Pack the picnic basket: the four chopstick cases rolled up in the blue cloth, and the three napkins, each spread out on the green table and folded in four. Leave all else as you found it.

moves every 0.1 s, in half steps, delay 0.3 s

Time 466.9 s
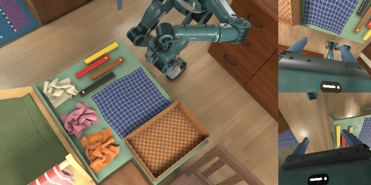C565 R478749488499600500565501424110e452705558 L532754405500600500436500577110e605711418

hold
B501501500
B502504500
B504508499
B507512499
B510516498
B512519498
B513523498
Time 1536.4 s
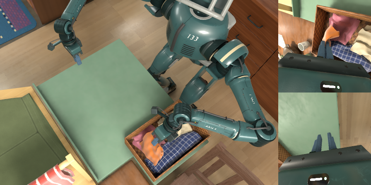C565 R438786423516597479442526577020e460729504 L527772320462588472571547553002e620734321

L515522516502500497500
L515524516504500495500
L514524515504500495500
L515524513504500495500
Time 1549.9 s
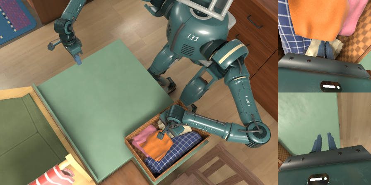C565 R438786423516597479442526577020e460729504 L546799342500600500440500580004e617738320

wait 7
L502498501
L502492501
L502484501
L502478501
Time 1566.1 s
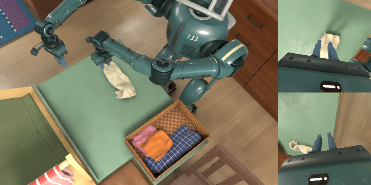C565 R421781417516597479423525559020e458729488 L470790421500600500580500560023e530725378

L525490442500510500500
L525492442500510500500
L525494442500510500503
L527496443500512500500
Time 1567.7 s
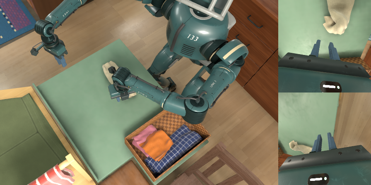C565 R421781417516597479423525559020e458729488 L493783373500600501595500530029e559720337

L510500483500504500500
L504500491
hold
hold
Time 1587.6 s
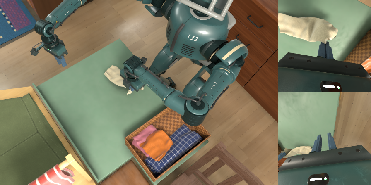C565 R421781417516597479423525559020e458729488 L504784388500600500570500428002e558722337

L526488509500468497500
L527488510500468497500
L527490510500468500500
L527490510500468500500
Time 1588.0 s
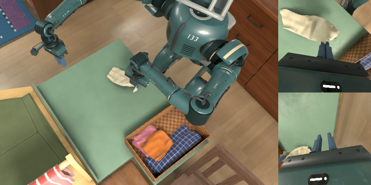C565 R421780417516597479423525559020e458729488 L510781390500600500585500447002e561718336

L525492511500470500500e510482500
L523494509500472500500e509482502
L521496508501474498500
L514500505501482498500
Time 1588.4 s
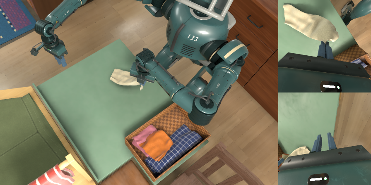C565 R421780417516597479423525559020e458729488 L516779392500600500595500469002e563715335

L508500503500490500500
hold
hold
hold
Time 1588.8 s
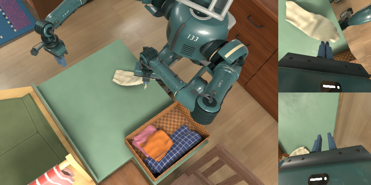C565 R421781417516597479423525559020e458729488 L519778394500600500599500485002e565713335

L498502496500502500500
L497504490500506500500
L493508482500510500500
L489510475500516500500
L486514468500522500500
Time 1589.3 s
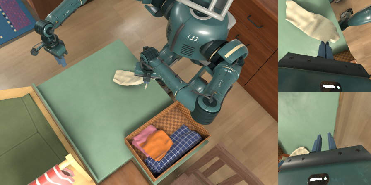C565 R421781417516597479423525559020e458729488 L520778394500600500599500485002e565713335

L485516467500526500500
L482518467499528502500
L479520467499530502500
L480520470500530500500
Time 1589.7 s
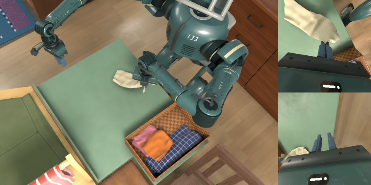C565 R421781417516597479423525559020e458729488 L518780388500600500596500474002e567716333

L480520473500530500500e501512496
L479520475499530502500e500510497
L481520476499532502500e501514496
L482520477500532500500e496516499
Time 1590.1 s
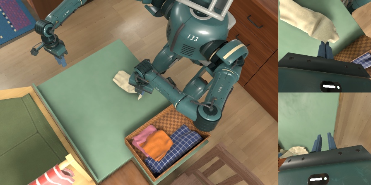C565 R421780417516597479423525559020e458729488 L514784381500600500588500453002e568720331

L481518479500530500500
L480520480500530500500
L481522481500532500500
L480522483500532500500
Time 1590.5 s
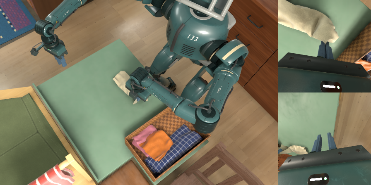C565 R421781417516597479423525559020e458729488 L509789376500600500575500434002e567723330

L479524485502532501500
L476526485500530503500
L478528486499530502500
L480526490500528500500
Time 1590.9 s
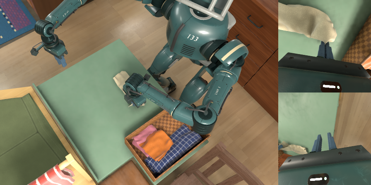C565 R421780417516597479423525559020e458729488 L505793372501600500558499418002e566727330

L482522494500524500500
L486516495499516502500
L492510497499510502500e495498504
L496504499500506500500
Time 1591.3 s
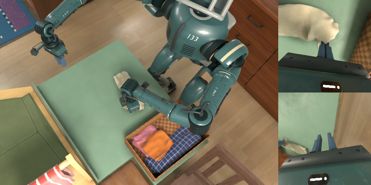C565 R421781417516597479423525559020e458729488 L501799369500600500538500408002e564731331

hold
hold
hold
hold
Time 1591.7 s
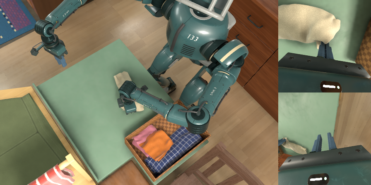C565 R421781417516597479423525559020e458729488 L498801368500600499529499404002e562732332

L500500500500500500510
L498500499500500500505
L498496499500500500508
L496484499
L492472497500500500520
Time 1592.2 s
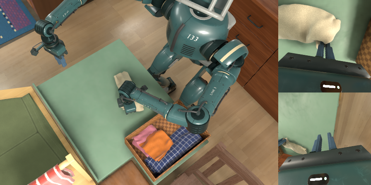C565 R421780417516597479423525559020e458729488 L498801368500600500529500404007e562732332

L494474498
L496482499
hold
hold
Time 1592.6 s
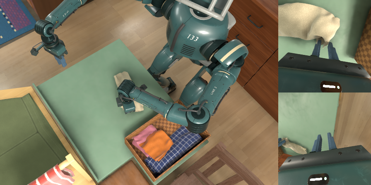C565 R421781417516597479423525559020e458729488 L497797368500600500529500404026e562730332

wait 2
L498502499
L500506497
L498510496
L496514492
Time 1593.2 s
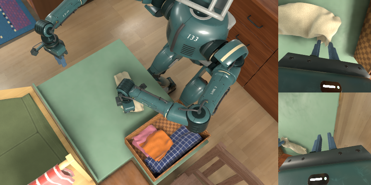C565 R421781417516597479423525559020e458729488 L497796368500600500529500404026e562730333

L494516491
L496516492
L498512496502500501500
L498508499
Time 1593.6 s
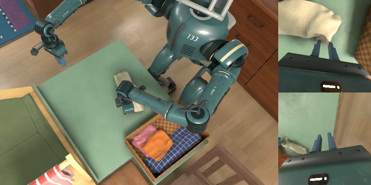C565 R421781417516597479423525559020e458729488 L496798366500600500529499404026e562731333

hold
L498500499
hold
hold
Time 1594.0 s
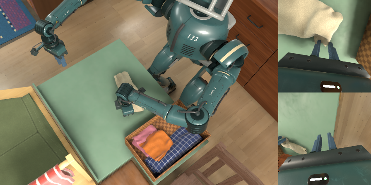C565 R421780417516597479423525559020e458729488 L496801366500600500529500404026e562732332

L500500500500500500474
hold
hold
hold
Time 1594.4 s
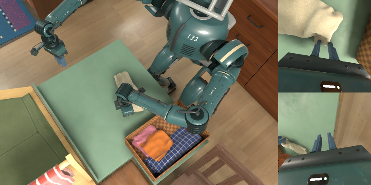C565 R421781417516597479423525559020e458729488 L496801365500600500529500404026e562733332

hold
hold
hold
hold
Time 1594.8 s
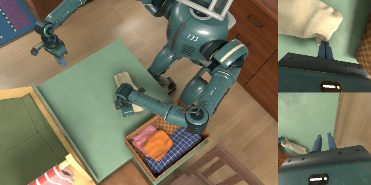C565 R421781417516597479423525559020e458729488 L496801365500600500529500404002e562733332

L501496498500498500500
L503492500
L506484499500494500500
L508478499498490499500
L512474501500486500500
L514472501500482500500e511480495
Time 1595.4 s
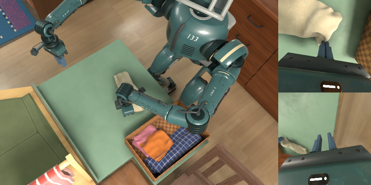C565 R421781417516597479423525559020e458729488 L496799365500600500531500405002e562732332

L519472501501478498500e514476495
L521474505501476498500
L523476509500476500500
L524478508498474499500
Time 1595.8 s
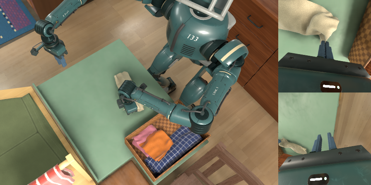C565 R421780417516597479423525559020e458729488 L498794365500600500540500408002e564729331

L526480509500474500500
L526484512501474498500
L523486512501476498500
L520488510500478500500
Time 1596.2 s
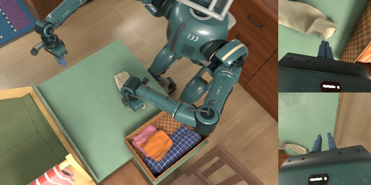C565 R421780417516597479423525559020e458729488 L504789367500600500558500419002e568725330

L515492506500484500500
L511496505500492500500
hold
L500500500500498500500
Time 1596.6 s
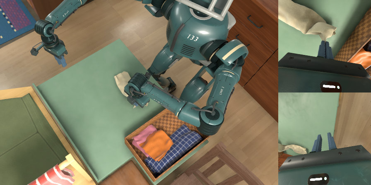C565 R421781417516597479423525559020e458729488 L509786370500600500571500430002e571723329

hold
hold
L500496503
L498488506
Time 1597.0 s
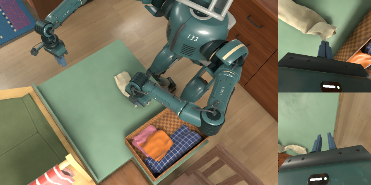C565 R421781417516597479423525559020e458729488 L510785370500600500573500432002e572723328

L493476510
L489468512
L485460517e484474515
L486454519
